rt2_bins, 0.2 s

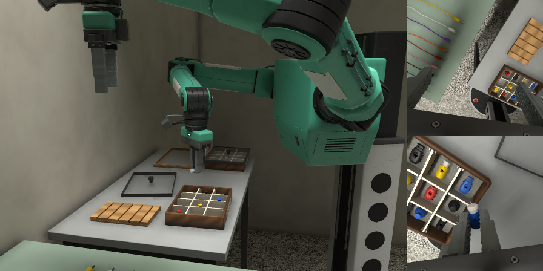R 433 25 94, 0 -1 -100, 45 -89 1, 13. L 622 343 374, 0 0 -100, 0 -100 0, 110. Camera 508 1000 419, -10 -97 -22, -99 10 -1

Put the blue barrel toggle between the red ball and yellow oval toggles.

0 131 171 124 129 127 79 255 128 128 128 128 128 128 0
